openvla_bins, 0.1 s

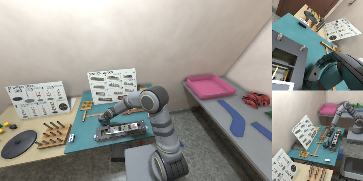R -241 249 701, 0 72 69, -95 -22 22, 42, tips 13 13 104, 18 67 105, 3 68 105. Base. Head -10 44. Camera 694, 0 -72 -69

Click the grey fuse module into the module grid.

128 121 121 128 128 128 87 128 128 128 128 128 128 128 128 128 128 128 128 128 128
